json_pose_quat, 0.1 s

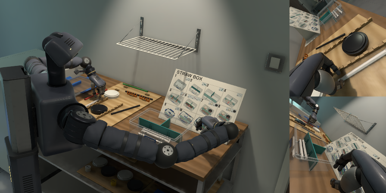R 657 -227 916, 9 49 -87, 14 86 50, 26, tips 15 26 124, 24 67 125, 6 67 125, -10 40 66, -22 39 59. L 406 464 839, 0 1 -100, -50 87 0, 5, tips 15 -32 124, 15 -61 125, 6 -43 74, -10 -40 66, -21 -39 59. Base. Camera -247 -1222 1705, 46 78 -43, 87 -48 6
{"right": {"position": [0.657, -0.227, 0.916], "rotation": [0.024, 0.079, 0.963, 0.257], "gripper": 0.026, "thumb": [0.015, 0.026, 0.124], "index": [0.024, 0.067, 0.125], "middle": [0.006, 0.067, 0.125], "ring": [-0.010, 0.040, 0.066], "little": [-0.022, 0.039, 0.059]}, "left": {"position": [0.406, 0.464, 0.839], "rotation": [0.002, -0.259, 0.966, 0.003], "gripper": 0.005, "thumb": [0.015, -0.032, 0.124], "index": [0.015, -0.061, 0.125], "middle": [0.006, -0.043, 0.074], "ring": [-0.010, -0.040, 0.066], "little": [-0.021, -0.039, 0.059]}, "base": [0.000, 0.000, 0.000]}

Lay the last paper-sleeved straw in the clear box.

{"right": {"index": [0.024, 0.068, 0.126], "middle": [0.006, 0.068, 0.125], "ring": [-0.010, 0.041, 0.066], "little": [-0.021, 0.039, 0.060]}, "left": {"position": [0.406, 0.465, 0.827], "rotation": [0.000, -0.259, 0.966, -0.001], "middle": [0.006, -0.043, 0.075], "ring": [-0.010, -0.041, 0.065]}}
